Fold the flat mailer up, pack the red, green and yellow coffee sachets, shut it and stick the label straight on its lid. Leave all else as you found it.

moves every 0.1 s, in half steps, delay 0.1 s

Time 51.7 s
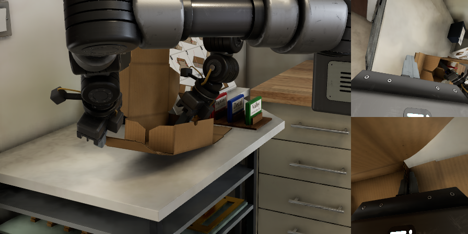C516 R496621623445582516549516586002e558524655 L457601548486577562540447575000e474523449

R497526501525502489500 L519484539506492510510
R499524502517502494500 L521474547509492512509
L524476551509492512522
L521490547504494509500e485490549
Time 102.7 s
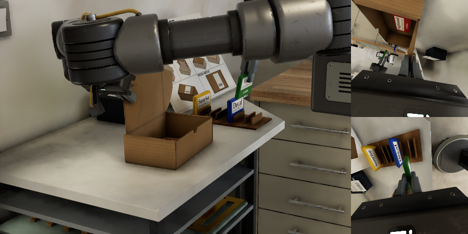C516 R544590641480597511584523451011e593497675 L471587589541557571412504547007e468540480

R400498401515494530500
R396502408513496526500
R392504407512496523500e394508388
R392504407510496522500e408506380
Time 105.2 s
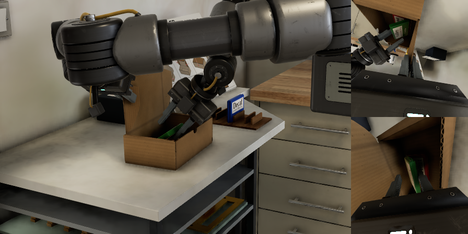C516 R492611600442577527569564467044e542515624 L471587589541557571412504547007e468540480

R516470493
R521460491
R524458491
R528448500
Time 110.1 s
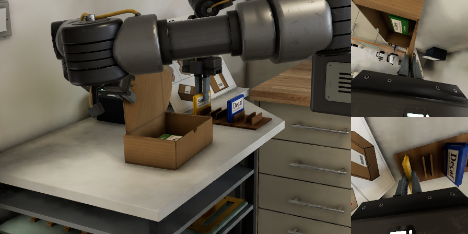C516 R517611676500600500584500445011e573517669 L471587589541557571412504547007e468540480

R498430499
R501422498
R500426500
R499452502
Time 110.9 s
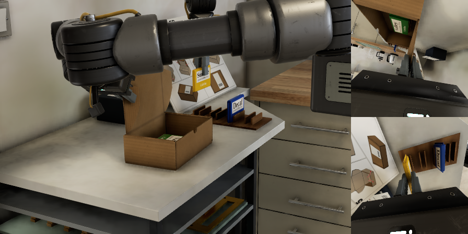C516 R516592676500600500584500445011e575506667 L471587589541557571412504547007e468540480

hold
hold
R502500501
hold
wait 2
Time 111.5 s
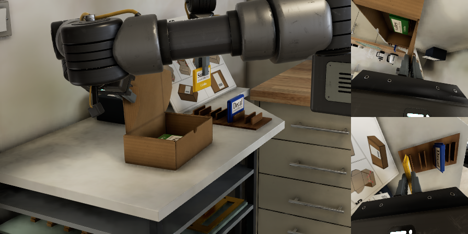C516 R517592676500600500584500445011e575506668 L471587589541557571412504547007e468540480

R504494454507498511500
R509488406515496525500
R508482375519492534500
R505482369518492536500
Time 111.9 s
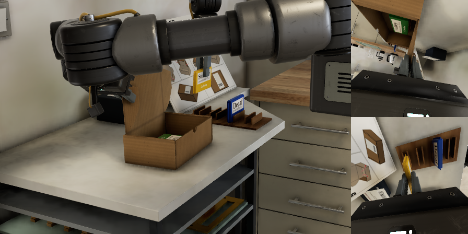C516 R517592668493600505584509447011e580504671 L471587589541557571412505547007e468540480

R491488368517492535500e482486483
R476494366516492532500e447482456
R461498369514494527500e417486431
R450502371513494526500e403492412
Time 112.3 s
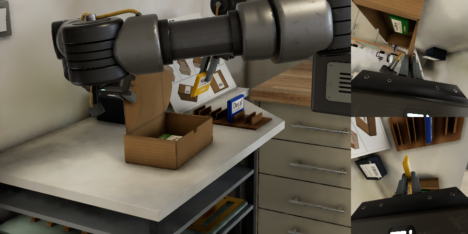C516 R516589642468593517581536454011e578501668 L471587589541557571412504547007e468540480

R442504374512494523500e399498395
R441506378512494523500e402492374
R439512382510494522500e410494360
R440520389511496520500e422504360
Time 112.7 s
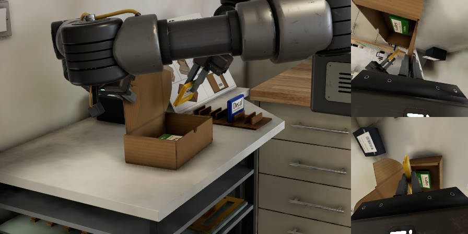C516 R505589616452585524575553462011e558500647 L471587589541557571412504547007e468540480

R446546422509496517500e438536395
R454570464
R471580495
R487568506
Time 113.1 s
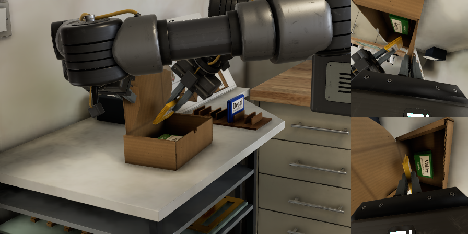C516 R494598599443577527570564467011e545505626 L471587588541557571412504547007e468540480

R499542506
R501516503502500501500
hold
hold
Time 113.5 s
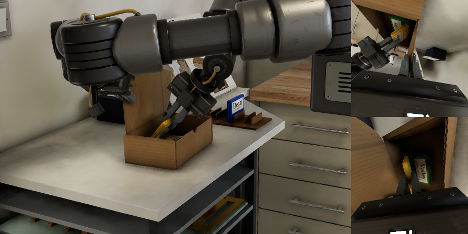C516 R492607600442577528570564467011e543514626 L471587589541557571412504547007e468540480

hold
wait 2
R501500503
hold
hold
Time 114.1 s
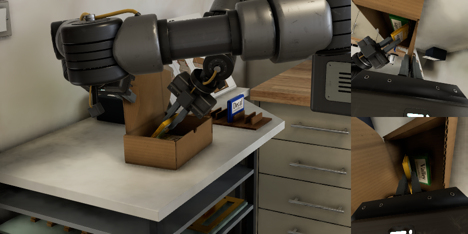C516 R492607600442577528570564467011e543514626 L471587589541557571412504547007e468540480

hold
R499502502500500500533
hold
R500500500
hold
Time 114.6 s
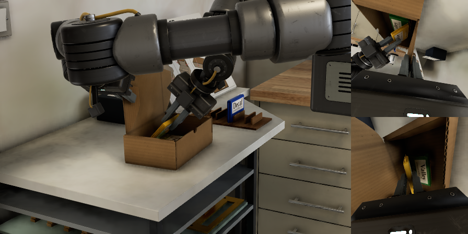C516 R492607600442577528570564468016e543514626 L471587589541557571412504547007e468540480

hold
hold
R503494499
R513476494
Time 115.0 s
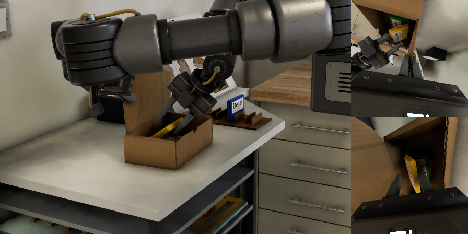C516 R492607600442577528570564468044e543514626 L471587589541557571412504547007e468540480

R524458491
R530446492e510450494
R536440502e517436498
R544430521e530412504
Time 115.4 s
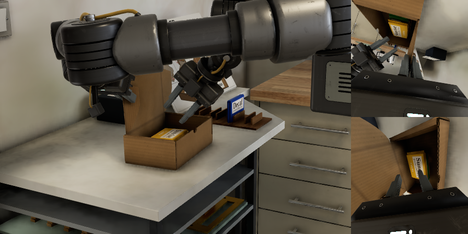C516 R497599598442577528569564468044e544508625 L471587589541557571412504547007e468540480

R547434546492498498516e554404543
R547454571476494490500e588436627
R544478588461492484500
R541490600449490480500
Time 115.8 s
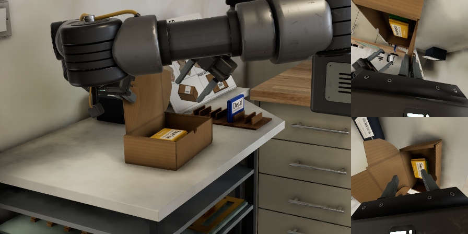C516 R506587608444581519572558463060e554491635 L471587588541557572412504547007e468540480

R544490607443488479500
R527486608440486479500
R505484607440484479500e627556597
R466488598447486481500e554546543 L498504499
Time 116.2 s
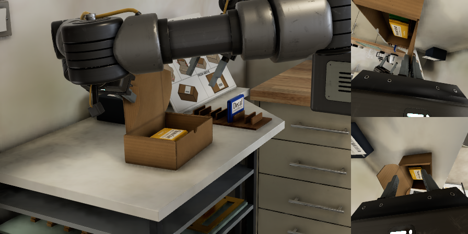C516 R513585629457588482583530452060e586500673 L471587589541557571412504547007e468540480

R430492584454488483500e483536502 L497506498499500497500
R410496568461492487500 L496510500498500496500
R407498557468494488500 L496512500498500496500
R413502547472494488500 L497514498
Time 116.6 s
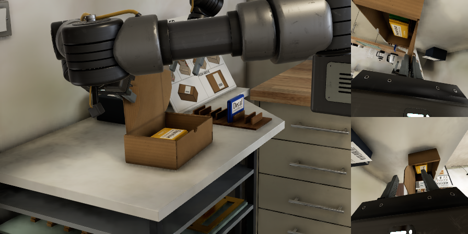C516 R500583645469582452588506453060e587508676 L471587589542556571412505547007e468540480

R419506532477494491500 L498516499497500498500
R424512516481496493500 L497518498495500497500
R436524486486498496500
R453536457 L498518499
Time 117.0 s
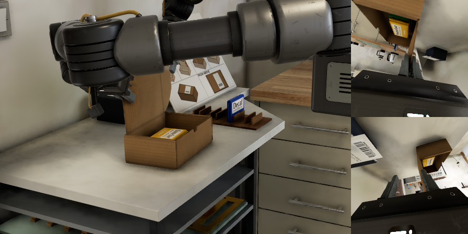C516 R485584651476575438590494457060e566517662 L470587589543555572412507547007e468540481

R485530454
R516512472
R534498485
R539496485
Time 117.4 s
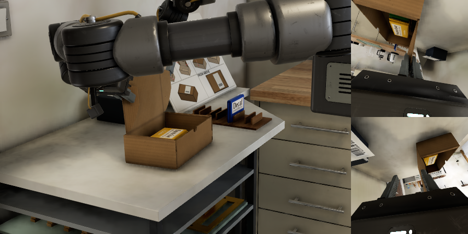C516 R484589643476574437590493457060e562521659 L470587589543555572412507548007e468541481

R536498474
R535498467
R529496459
R522496455e523490516
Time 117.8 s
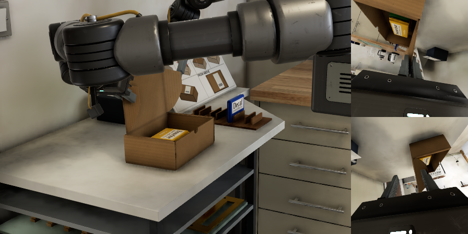C516 R491588637476574438590493457059e571520668 L471587589544555571413507548007e468540481

R512498451e513494510
R502498453
R490500457
R482502464
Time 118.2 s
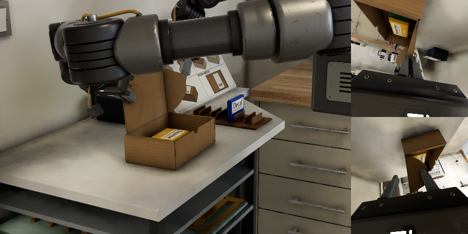C516 R493587628476574438590493457059e575519670 L471587589544555571413507549007e468540482

R475504472
R471504478
R468502484
R469502489500500500485
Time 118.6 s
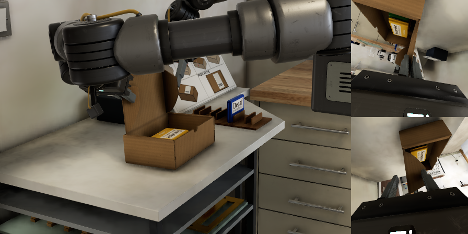C516 R489588623476574437590493457060e570520667 L471587589544555571413507548007e468540482

R483502490
R498502492500502500472
R507500492
R508500493
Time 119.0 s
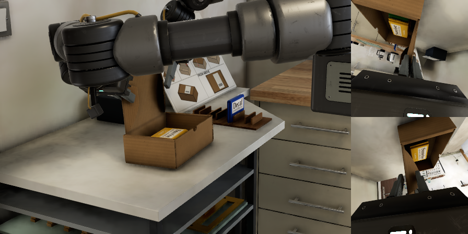C516 R487588620476574437590493457029e567520665 L470587589543555572412507547007e468540481

R506500494
hold
hold
hold
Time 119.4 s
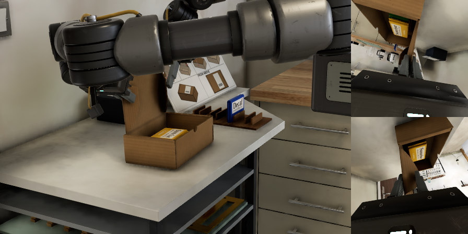C516 R488587619476574437590493457029e569520666 L470587589543555572412507547007e468540481

R506504497506500513500 L508508493501500514500
R517508491513500529500 L519502488508500530500
R525508489517500538500 L527502486513500538500
R526506487517500538500 L527504486515500539500
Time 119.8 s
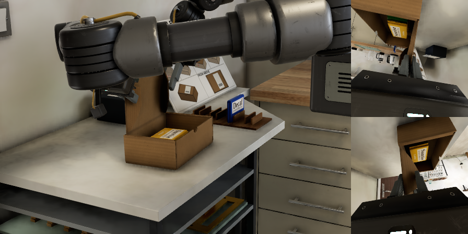C516 R490588618467574442590506457029e573521670 L473587588536557574412494547007e468541477

R522508490516500537500e550508534 L526506487517500538500
R520510489516500537500e546514529 L523508488517500538500e509510457
R522514490517500538500 L523510488517500538500
R522516490517500538500 L523512488517500535500
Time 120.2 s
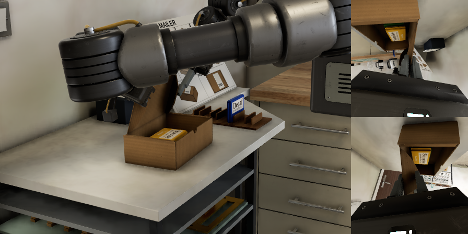C516 R495590616448570451585534460029e584523677 L478588585521555581418465545007e470543468

R521518491516500537500 L522516490517500535500
R518520492516500537500 L522516490518500536500
R516522493517500535500 L519518490517500538500
R516522493517502535500 L518520492517500535500
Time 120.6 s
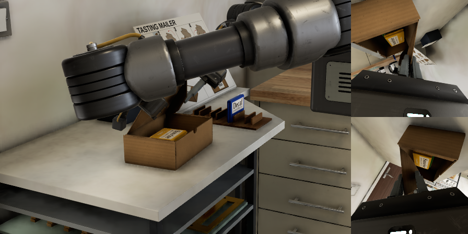C516 R499594614431560458573560466029e592531681 L482591583507548587430440539007e472548461

R512514495510502522500 L512514495510500522500
R505506499504500509500
hold
hold
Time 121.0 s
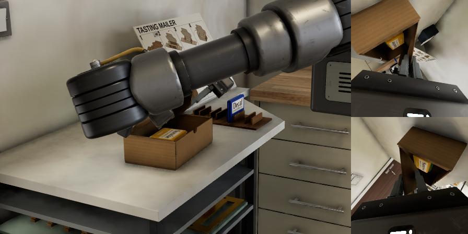C516 R501596614424553463564571470029e596539683 L484593582501543590438429535007e474554458

hold
hold
hold
R497502498
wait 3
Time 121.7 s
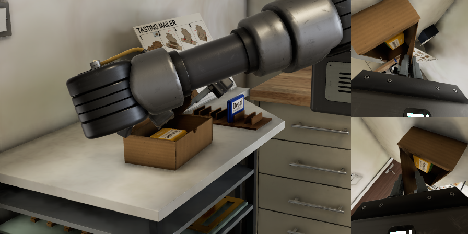C516 R501596613424553462564571470029e596539682 L484593582501543590438429535007e474554458

R499500497499500502531
hold
R499500497500500500500
R498500499
hold
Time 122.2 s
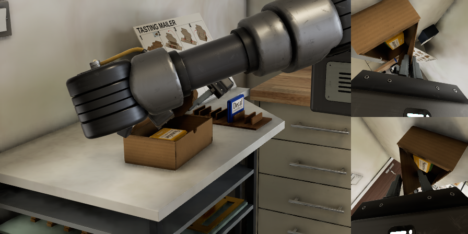C516 R501596613424553462564571470050e596540683 L484593582501543590438429535007e474554458

hold
R515492513500500500510e517486507
R543476534e552476521
R554452550504504493500e560444523
